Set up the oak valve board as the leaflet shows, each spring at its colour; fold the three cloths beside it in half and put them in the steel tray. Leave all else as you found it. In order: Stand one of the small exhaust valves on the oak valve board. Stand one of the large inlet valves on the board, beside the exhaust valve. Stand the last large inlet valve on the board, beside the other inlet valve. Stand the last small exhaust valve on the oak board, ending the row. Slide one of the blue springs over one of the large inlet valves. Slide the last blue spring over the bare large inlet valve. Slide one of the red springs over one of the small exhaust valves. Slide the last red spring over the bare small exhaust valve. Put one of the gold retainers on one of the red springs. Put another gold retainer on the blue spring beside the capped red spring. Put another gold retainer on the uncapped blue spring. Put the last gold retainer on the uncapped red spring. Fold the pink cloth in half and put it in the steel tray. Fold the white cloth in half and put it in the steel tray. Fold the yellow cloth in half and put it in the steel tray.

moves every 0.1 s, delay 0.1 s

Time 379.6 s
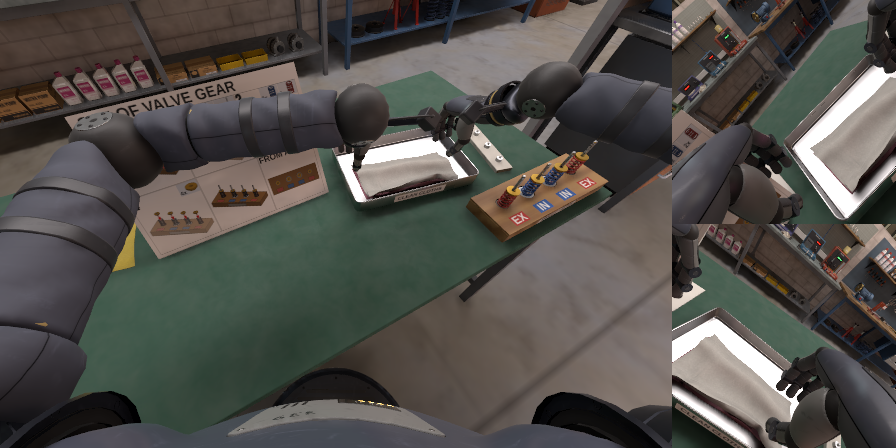C555 R554599362496599512468487594032t515523624i521570625m504570625r487571621l473573610e623547279 L504599353500599513502513401032t515477624i521430626m504429625r487429622l472428609e424561312 E500555

R471498471500505500500 L470498480500505500500
R472498471500505500500 L470498480500505500500e465496488
R472498471500505500500e494496509 L470498480500505500500
R471498471500505500500e490494513 L470498480500505500500
R471498471500505500500 L470498480500505500500
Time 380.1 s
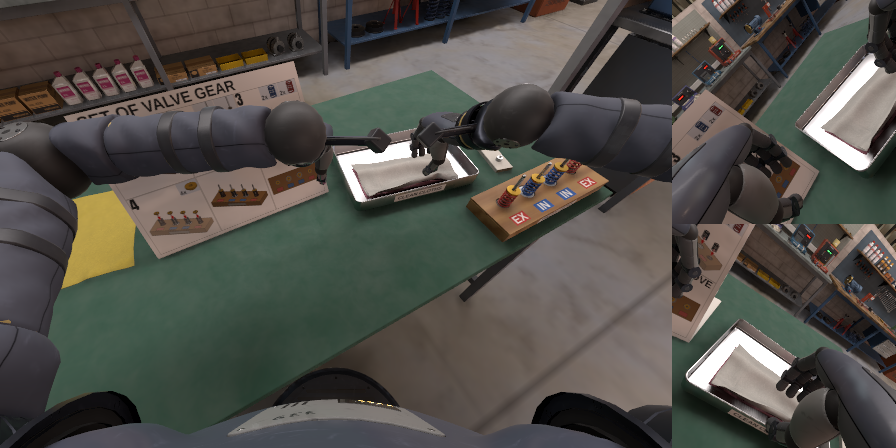C555 R540598348497599513476486596032t515523624i521570625m504570625r487571621l473573610e620546283 L489598343501599514493514401032t515477624i521430626m504429625r487429622l472428609e404560305 E500555

R472499472500505500500 L471499480500505500500
R475498475500504500500 L475498483500504500500
R479498479500503500500 L479499485499503501500
R485499485500502500500 L485499489499503501500
R491500490499502500500 L490499493500502500500
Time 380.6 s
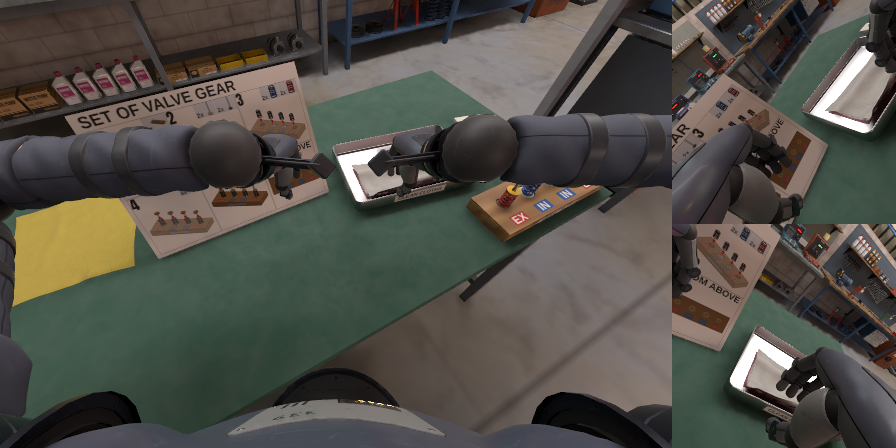C555 R527596335497599514483485598032t515523624i521570625m504570625r487571621l473573610e612545292 L476597334502599514486514402032t515477624i521430626m504429625r487429622l472428609e390560295 E500555

R496500495 L495500497
hold
R500500500
hold
B499500500
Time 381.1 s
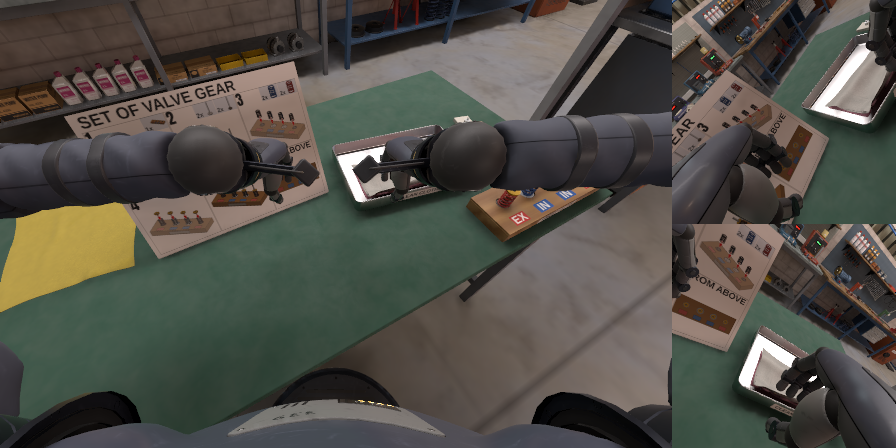C555 R525596333498599514485486598032t515523624i521570625m504570625r487571621l473573610e610545293 L474597333502599514485515402032t515477624i521430626m504429625r487429622l472428609e388560293 E500555

B491500500
B476500500
B461500501
B452500502
B450500502
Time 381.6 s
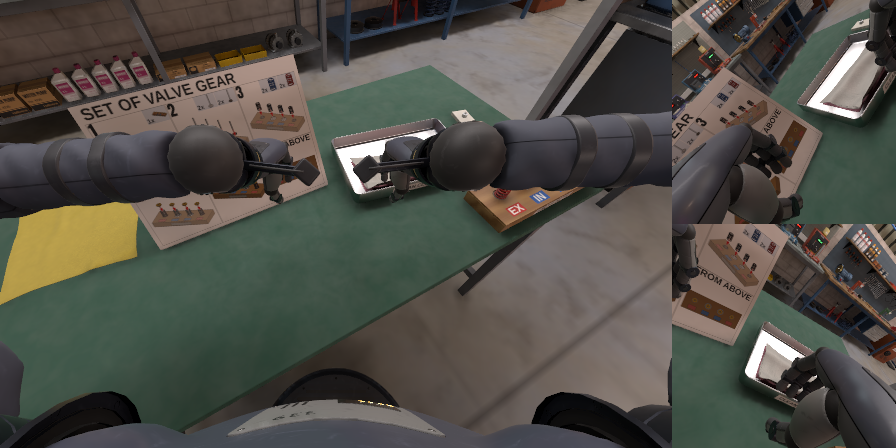C555 R525597332498599513485487598032t515523624i521570625m504570625r487571621l473573610e610545289 L474597332502599514485514402032t515477624i521430626m504429625r487429622l472428609e388559289 E500555

B455500502
B467500502
B483500501
B495500503
B500500510
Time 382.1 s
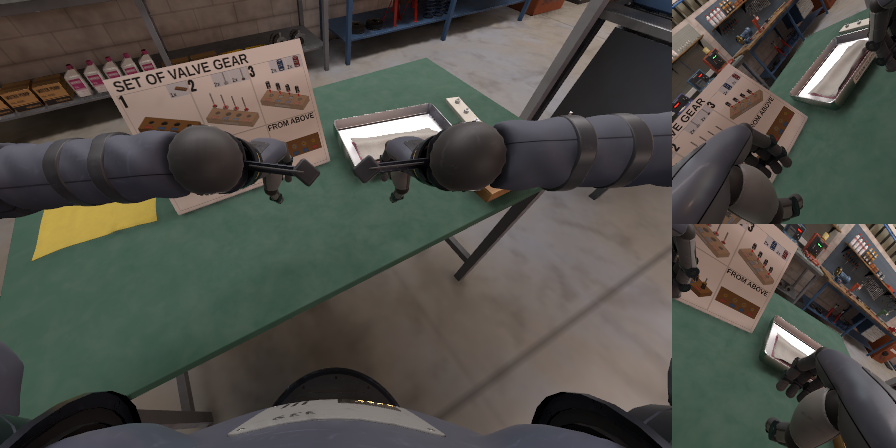C555 R525596333498599514485486598032t515523624i521570625m504570625r487571621l473573610e610545294 L474596333502599515485515402032t515477624i521430626m504429625r487429622l472428609e388560294 E500555

B501500520
B501500530
R498499498 L498499498 B500500539
B500500548
B500500556
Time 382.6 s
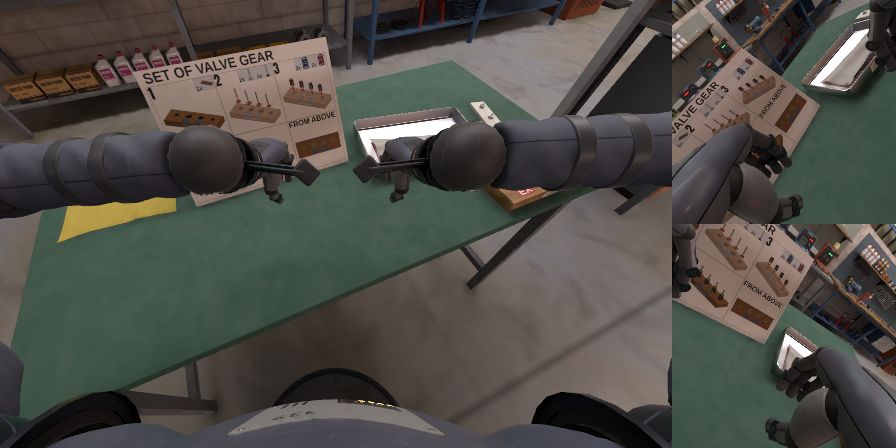C555 R525596333498599514485486598032t515523624i521570625m504570625r487571621l473573610e609545296 L473597333502599514485515402032t515477624i521430626m504429625r487429622l472428609e386560291 E500555

L499500500 B500500562
R499500500 B500500568
B500500573
B500500577
B500500579
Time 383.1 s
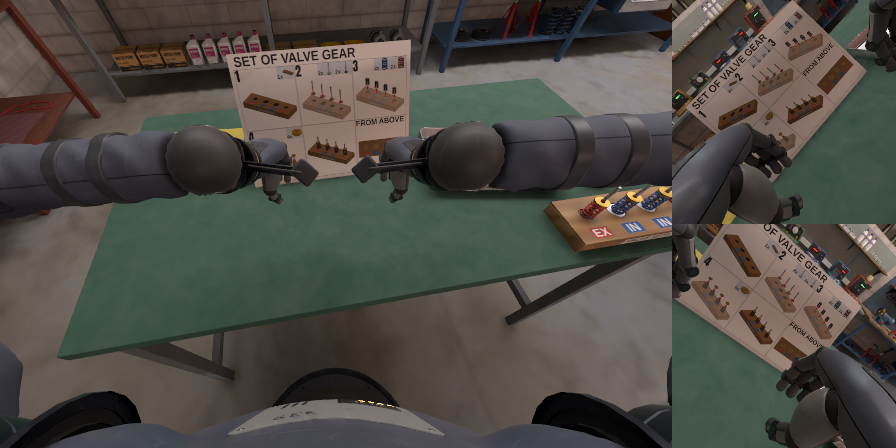C555 R524596333498599513485486598032t515523624i521570625m504570625r487571621l473573610e608545297 L473597332502599514485515402032t515477624i521430626m504429625r487429622l472428609e385560290 E500555

B500500579
B500500579
B499500578
B499500576
B500500571
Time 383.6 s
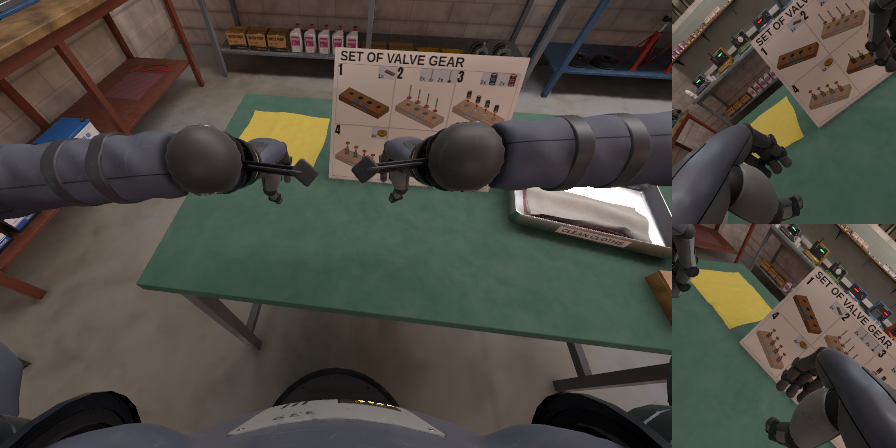C555 R524596333498599513485486598032t515523624i521570625m504570625r487571621l473573610e608545296 L473597332503599514485515402032t515477624i521430626m504429625r487429622l472428609e385560290 E500555

B500500566
B500500560
B500500553
B500500544
B500500536
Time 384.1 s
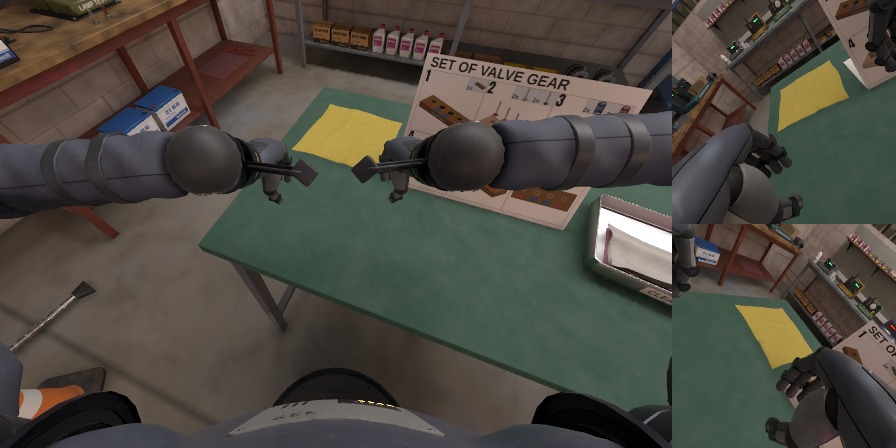C555 R524596333498599513485486598032t515523624i521570625m504570625r487571621l473573610e609545295 L473597332503599514485515402032t515477624i521430626m504429625r487429622l472428609e386560291 E500555

B500500527
R501500500 L502500500 B500500517
R502500500
B505500493
B515500476
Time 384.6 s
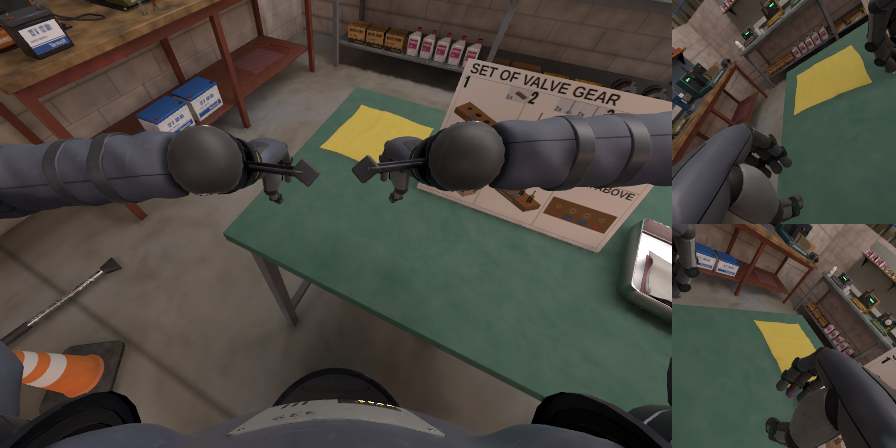C555 R525596333498599514485486598032t515523624i521570625m504570625r487571621l473573610e611545293 L474597332503599514485515402032t515477624i521430626m504429625r487429622l472428609e388560295 E500555

R501500501 L502500502 B526499458
R502502504 B534498444
R503502504 B539498437
B540497436
L501499499 B538497439
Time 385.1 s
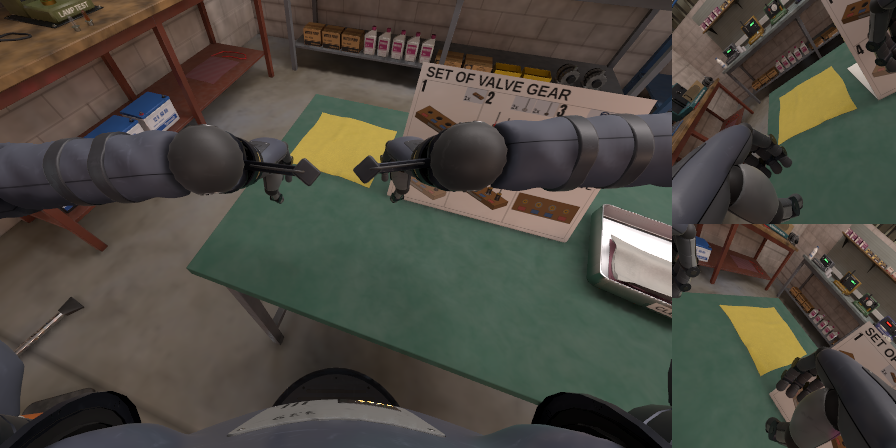C555 R525596332498599513485486598032t515523624i521570625m504570625r487571621l473573610e613545292 L474597332503599514485514402032t515477624i521430626m504429625r487429622l472428609e390560298 E500555

B533498449
B525499464
B514499480
R498499497 L498499497
R498498496
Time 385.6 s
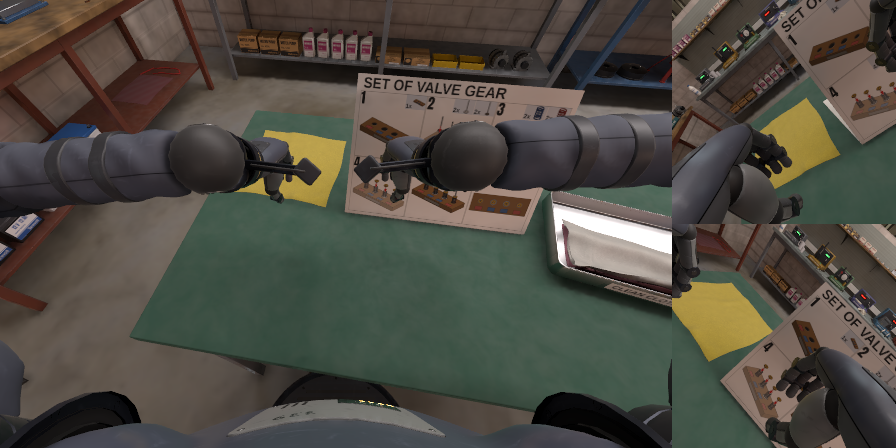C555 R525596332497599513485487598032t515523624i521570625m504570625r487571621l473573610e610545292 L474597332502599514485514402032t515477624i521430626m504429625r487429622l472428609e388559292 E500555

L498499497
hold
hold
hold
hold
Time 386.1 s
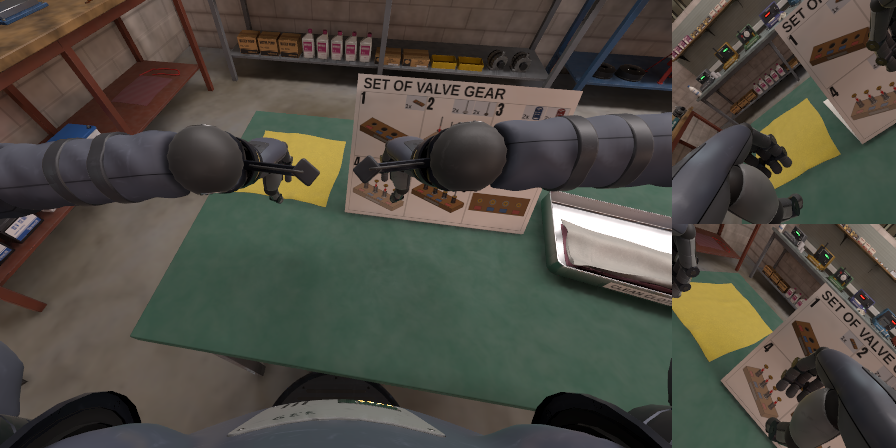C555 R525596332498599513485486598032t515523624i521570625m504570625r487571621l473573610e610545293 L474597333502599514485515402032t515477624i521430626m504429625r487429622l472428609e388560293 E500555

hold
R494501502 L494501503 B500500500
R488502505500501500500 L488502508500501500500
R481503508500502500500 L481503512500502500500
R475503510500503500500 L476503514500503500500
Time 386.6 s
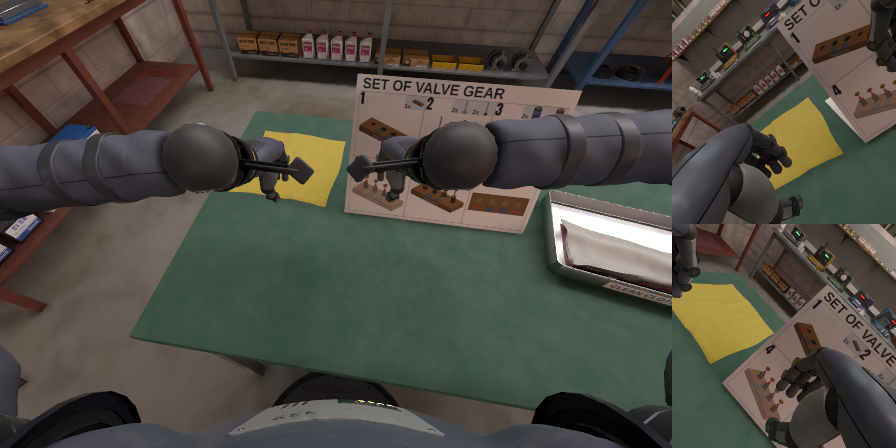C555 R520597335498599513486486598032t515523624i521570625m504570625r487571621l473573610e605546297 L469597335503599514483515403032t515477624i521430626m504429625r487429622l472428609e383560289 E500555

R471503511500503500500 L471503516500503500500
R468504512500503500500e466499521 L469504518500503500500
R468505512500504500500 L468504519500504500500
R467505513501504500500 L468504519500504500500
R467504513501503500500 L468504519500503500500
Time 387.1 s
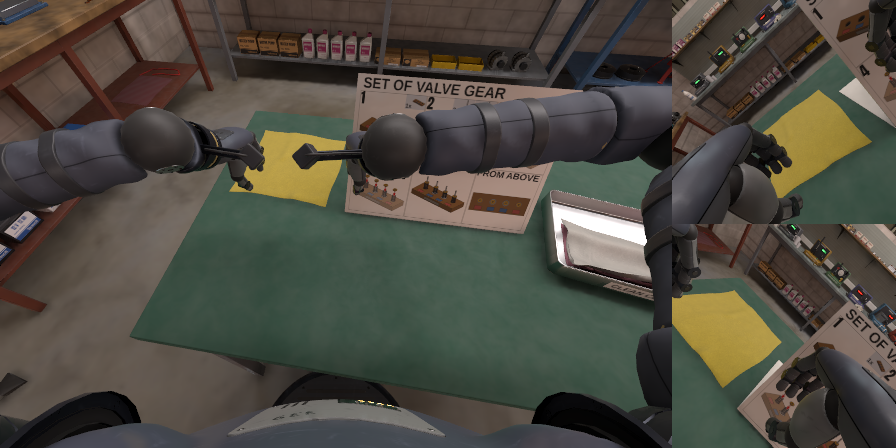C555 R505599341499599513492487599032t515523624i521570625m504570625r487571621l473573610e586546309 L454599344503599514477514404032t515477624i521430626m504429625r487429622l472428609e373559277 E500555

R468504512500503500500 L468504519500503500500e489496482
R469504512500503500500 L468504519500504500500e491496484
R470506513501503500500 L470505519501504500500e493498487
R474508515501503500500 L475507520500503500500e497499495
R480509518500503500500 L480509523500503500500
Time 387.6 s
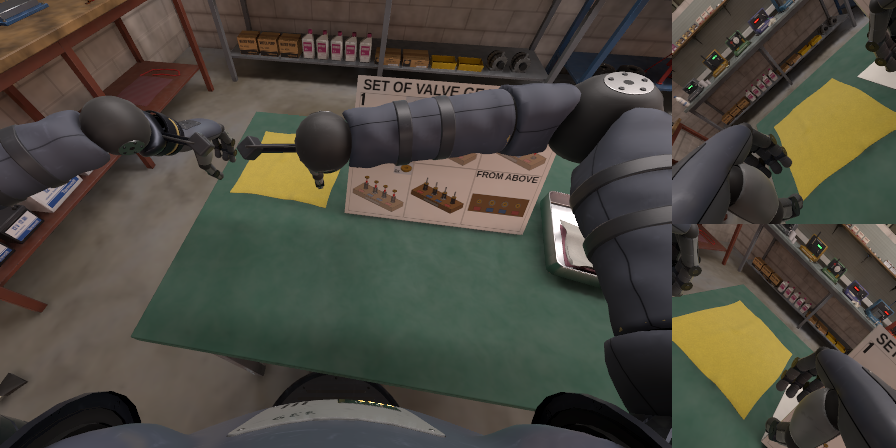C555 R488603348500599514498486599032t515523624i521570625m504570625r487571621l473573610e568550314 L437603355504599513471514405032t515477624i521430626m504429625r487429622l472428609e370559270 E500555

R488512521499503501500 L489512525499502500500
R495515523499502501500 L496515527498501501500
R502519525498501500500e494507501 L503518529498502501500
R506520527498502500500 L507520530499502501500
R507520528498502501500 L508521530499501501500
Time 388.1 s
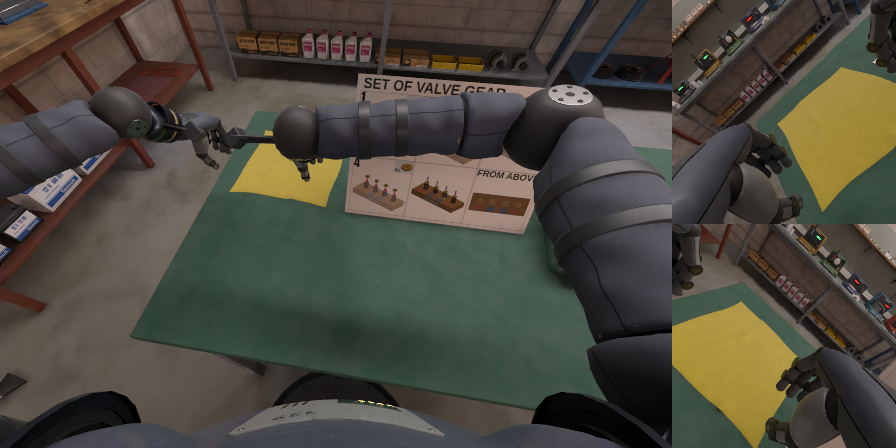C555 R484610360501599511502489599032t515523624i521570625m504570625r487571621l473573610e562554315 L434610370504599510466511406032t515477624i521430626m504429625r487429622l472428609e376562280 E500555

R507520527 L507520529498501501500
R507517524499501500500 L507517526
R505514520499501500500 L506514522499501501500
R503510514499501500500 L504510516
R502507509 L502506510
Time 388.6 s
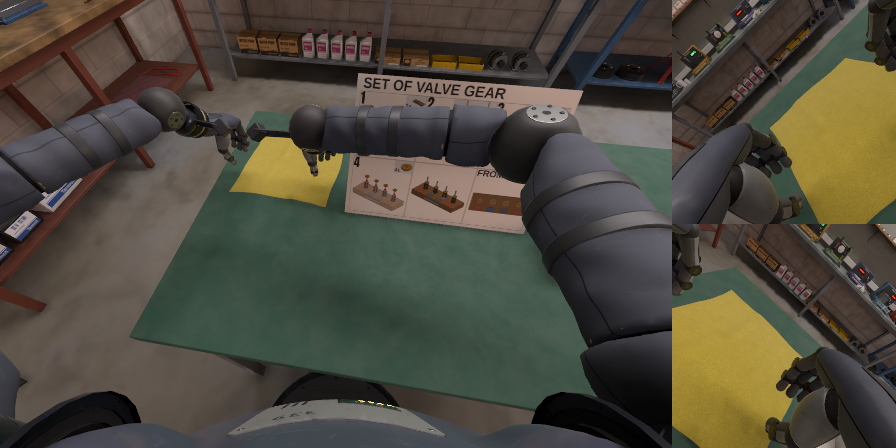C555 R487620373501600507505493600032t515523624i521570625m504570625r487571621l473573610e560560314 L437620384502600506464507407032t515477624i521430626m504429625r487429622l472428609e386566290 E500555

R501503504 L501503505
hold
L500500499500500500500
R501500500
L500500500
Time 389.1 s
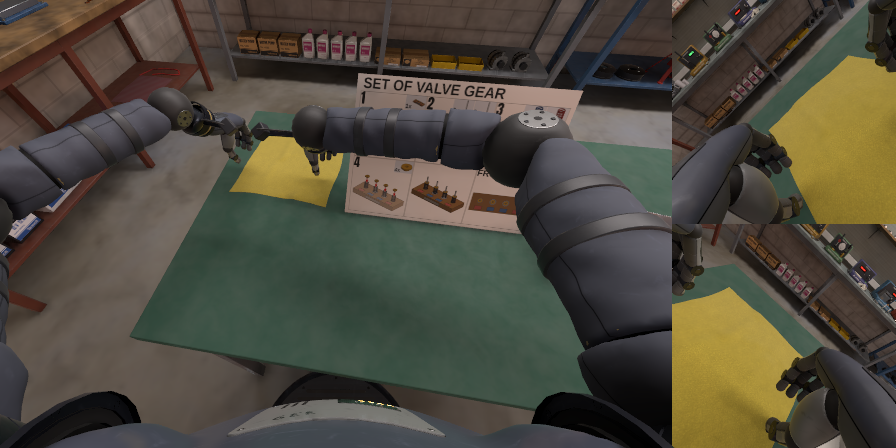C555 R487621375501600507505493600032t515523624i521570625m504570625r487571621l473573610e559560314 L438621386503600507464507407032t515477624i521430626m504429625r487429622l472428609e387566291 E500555

R501502502 L501502502
R502505504 L502505504e504498504
R504509507 L503508506499500500500
R505511509499500501500 L504510508
R505512509 L505512509
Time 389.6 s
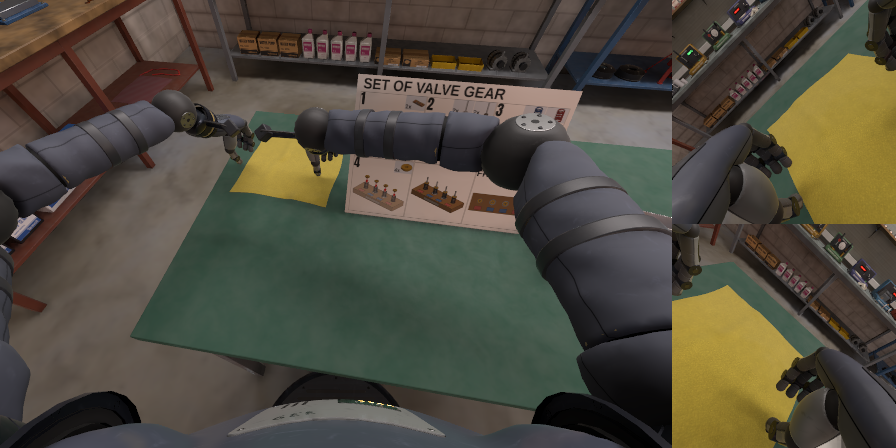C555 R489624377501600507505493600032t515523624i521570625m504570625r487571621l473573610e559563314 L439624388503600506464506407032t515477624i521430626m504429625r487429622l472428609e390567294 E500555

R505511509 L505512509499500501500
R504513507e497503500 L504512507
R503513505499500500500e496503500 L503512505
R502509503 L501510503
R501507501 L501507501
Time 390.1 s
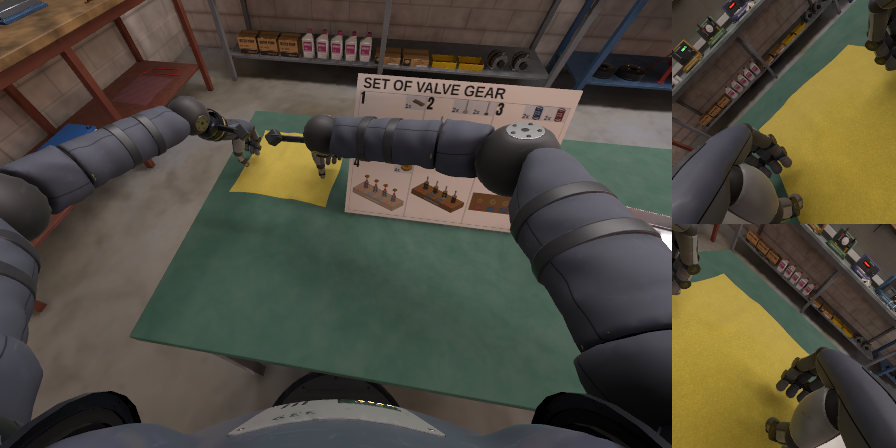C555 R491631381500600505505495600032t515523624i521570625m504570625r487571621l473573610e558565314 L441631392502600505464505407032t515477624i521430626m504429625r487429622l472428609e395570297 E500555

L501504500
R500501500
hold
hold
hold
R500502500 L500501500
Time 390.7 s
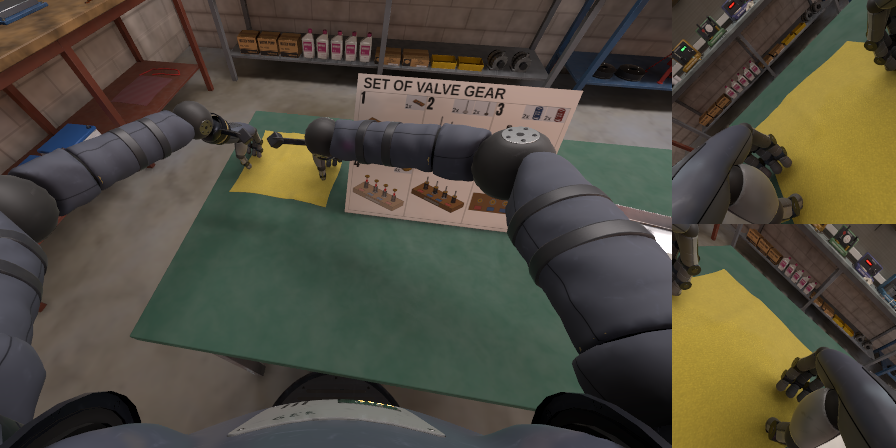C555 R491632381500600505505495600032t515523624i521570625m504570625r487571621l473573610e558566314 L441632392502600505464505407032t515477624i521430626m504429625r487429622l472428609e395571297 E500555

R500503500 L500502500
R500504500 L500503500
R500504500 L500503500
R500505500 L500503500
L500504501
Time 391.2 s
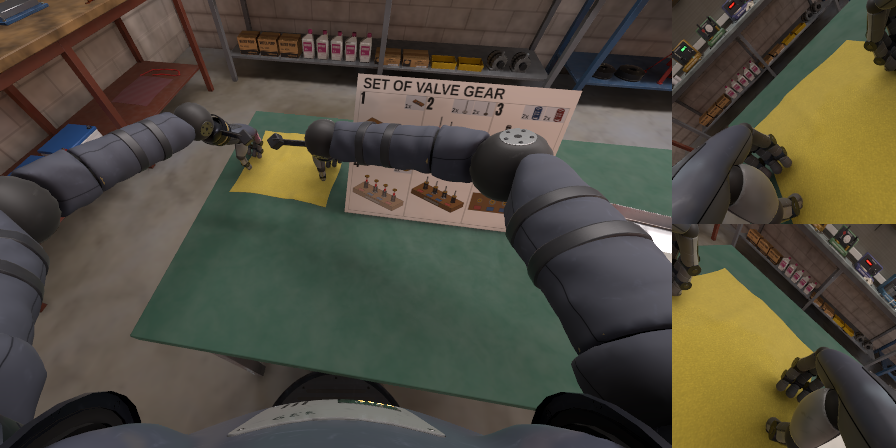C555 R491633382500600505505495600032t514524624i521570625m504570625r487571621l473573610e557566314 L441633392502600505464505407032t515477624i521430626m504429625r487429622l472428609e395571298 E500555

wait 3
R501505502t501499501 L500504502
R502505504 L500504504
R502505505 L501504505t500499500
R502506506 L501505506
R502506507 L501504507
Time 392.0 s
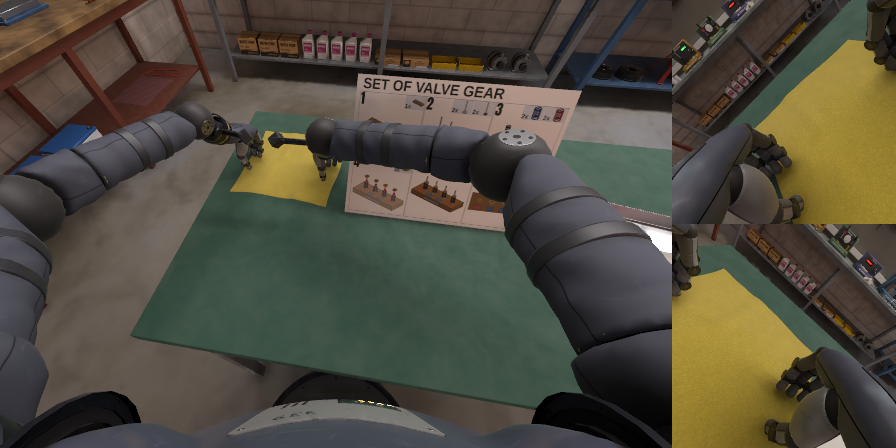C555 R491633383499600505505495600035t515520625i521570625m504570625r487571621l473573610e557567315 L441633394502600505464505407035t515480625i521430626m504429625r487429622l472428609e397572299 E500555

R502505507t501504500 L501504507t500495500
R502505507t500506499 L501504508t499494500
R503505508t500509499 L501504508t499492499
R503505508t500511498 L501504508t499491499
R503505508t500512498 L501504508t500490499
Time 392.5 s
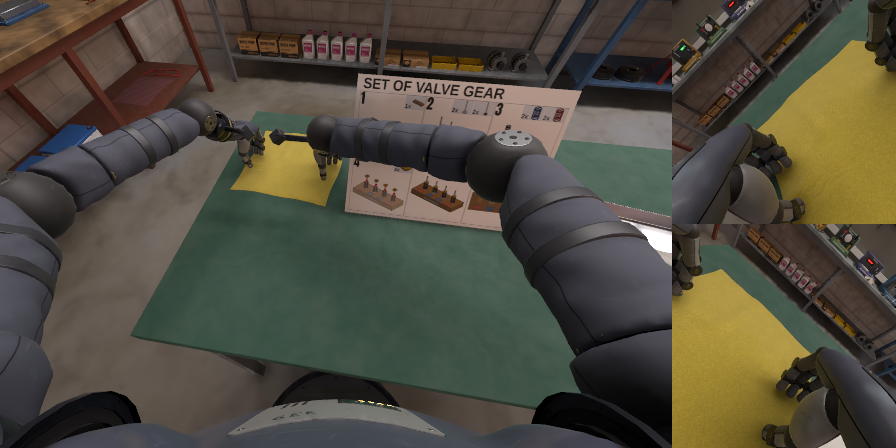C555 R491633386500600504505496600039t516517625i521570625m504570625r487571621l473573610e556567315 L442633396502600505464505407036t515481625i521430626m504429625r487429622l472428609e400572301 E500555

R503504508t500513498 L501504507t500491499
R502504508t500512498 L502504507
R502504508 L502504507
R502504508t500508499 L501503507t500495499
R502504508 L501503507
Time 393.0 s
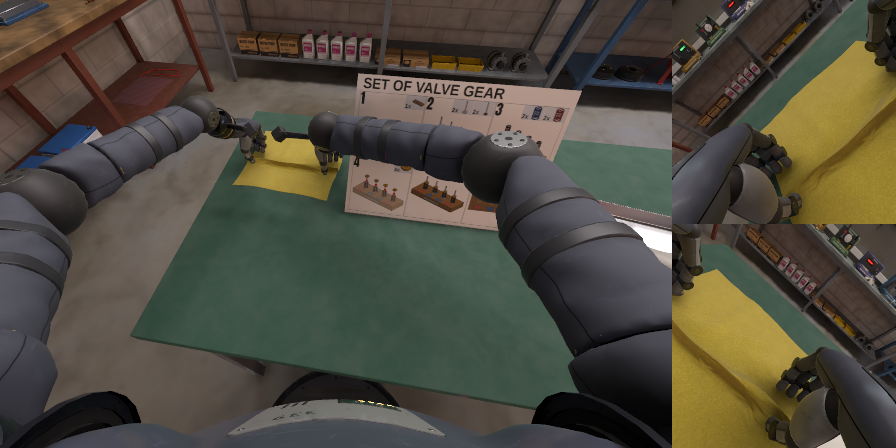C555 R492633388500600505505495600030t516525624i521570625m504570625r487571621l473573610e554567314 L442633399502600505464505407031t514476625i521430626m504429625r487429622l472428609e403572303 E500555

R502504507t499505499 L502503507t501496499
R503504507 L502503507t501497499
R503504507 L502504507t501498499
R503504506t500504499 L501504506
R502504504 Lt500497499
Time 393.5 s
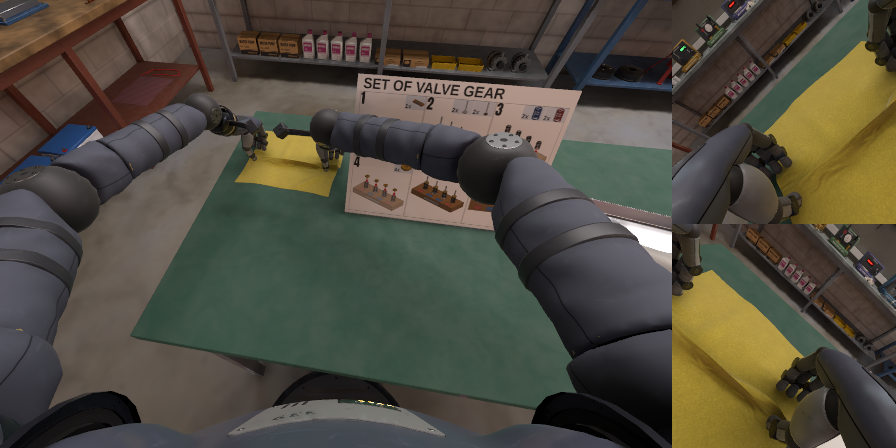C555 R493633391500600505505495600029t515526624i521570625m504570625r487571621l473573610e553568314 L443633402502600505464505407032t515477624i521430626m504429625r487429622l472428609e406573304 E500555

R501504503t499502500
R501504503
Rt499502500
L500504501t500506500i500491500m500491500r500491500l500491500
Rt499502500 L500504500t500507500
L499504498t500509500
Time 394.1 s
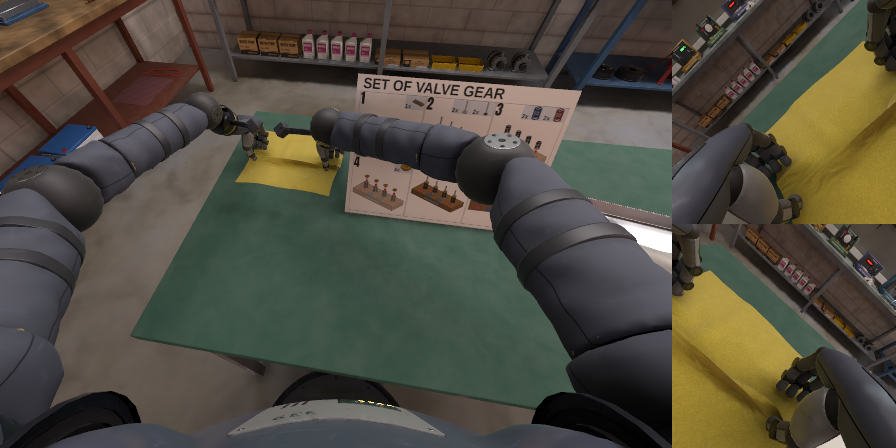C555 R493633391500600505505495600031t515525624i521570625m504570625r487571621l473573610e553568314 L443633402502600505464505407040t515478623i521423626m504423625r487423622l472421609e406573304 E500555

Rt499502500 L498504497t501509501
L498505496t501510501r500499500
Rt499502500 L499505496t501511501
Rt499501500 L499506497t501511501
L499506498t501512501
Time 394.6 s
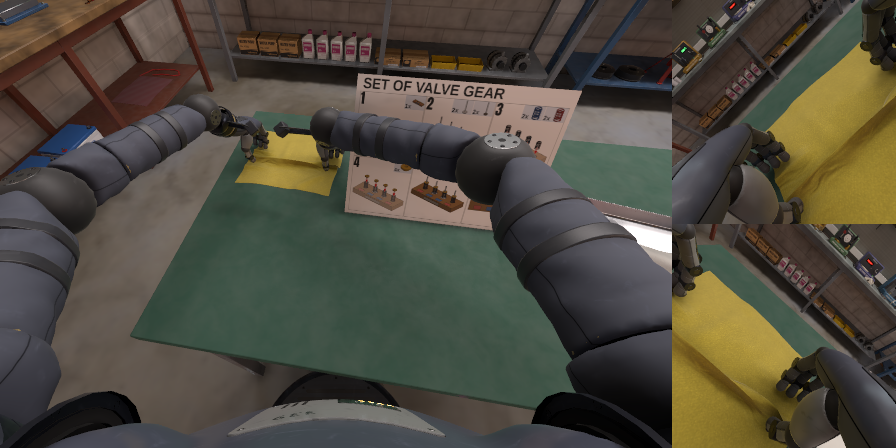C555 R492633391499600505505495600031t515524624i521570625m504570625r487571621l473573610e552568314 L443633400502600505464506407046t514482624i521421626m504421625r487420622l472419609e404573303 E500555

Lt501512501
Lt502513501
Lt502513501
Lt502513501
Rt499500500 Lt502513500
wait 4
Rt499500500
hold
Rt499502500m500499501r500499500l500499500 Lt501507501i500502500m500502500r500502500l500502500
R501505500t500505500i500497500m500496500r500495500l500496500 L498506497498500500500t500498501i500505500m500505500r500505500l500505500
R501505499499500499500 L498506496497500501500t500496500i500505500m500505500
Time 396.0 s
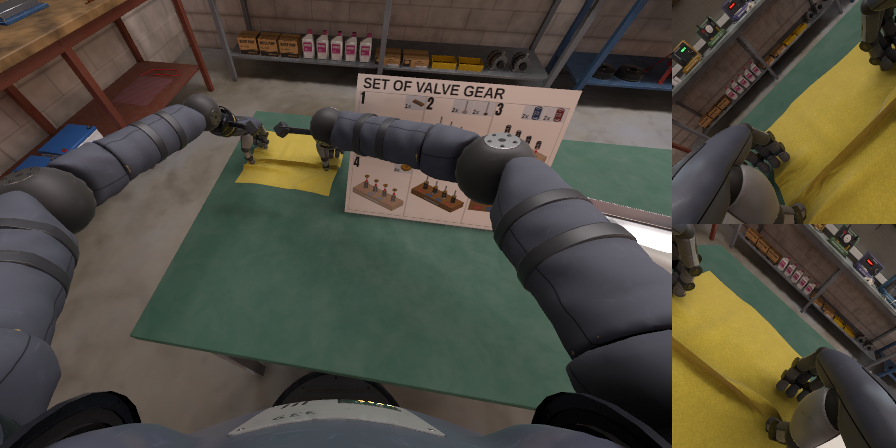C555 R492633391499600505505495600030t515525624i521570625m504569625r487569621l473572610e552568314 L443633400502600504464504407047t515485625i521423626m504422625r487422622l472421609e404572303 E500555

R501505499498500499500m500495500r500495500l500495500 L498506497496500501500t500496500i500505500m500505500r500505500l500505500
R500505500497500499500t500504500i500497500m500495500r500495500l500495500 L499506498496500501500t500496500i500506500m500505500r500505500l500505500
R500505499t500504500r500495500l500494500 L499506498497500501500t500497500i500506500m500506500r500505500l500505500
R500504498t500504500i500497501m500495500r500495500l500494500 L498506496t500496500i500506500m500501500r500505500l501505500
R500504498t500504500i500497500m500495500r500495500l500494500 L498506495t500495500i500506500r500505500l501505500
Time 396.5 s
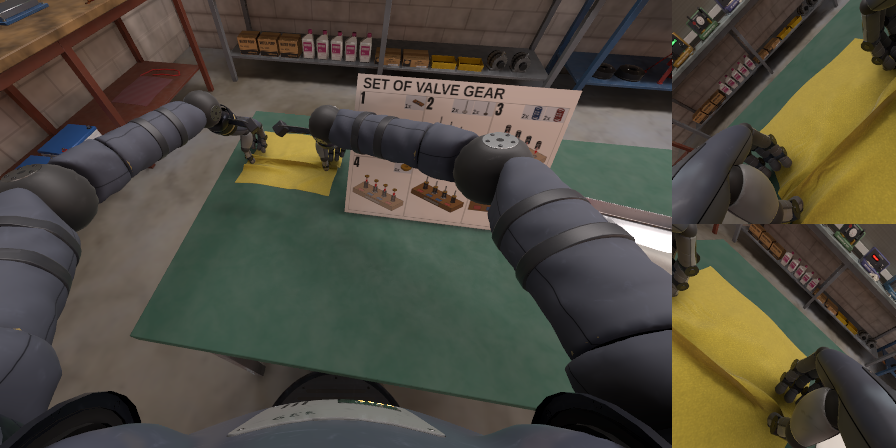C555 R492633390500600501505499600018t515530624i521565625m504562625r487561621l472564610e552568314 L442633399500600500464500407035t515478624i521432626m503424626r487430622l472429609e404572303 E500555

R500504498t500504500i500496500m500495500r500495500l500494500 L498506495i500506500r500505500l500505500
R500504498t500504500i500494500m500495500r500495500l500494499 L498506495t500496500i500506500m501501500r500505500l500505500
R500503498t500504500m500495500r500495500l500494499 L498506495t500495500i500506500r500505500l500505500
Rt500504500i500495500m500495500r500495500l500494500 L498506495i500506500m501502500r500506500l500505500
R500504500t500504500i500494500m500495500r500495500 L499506495t500496500i500506499m500502499r500506500l500505500
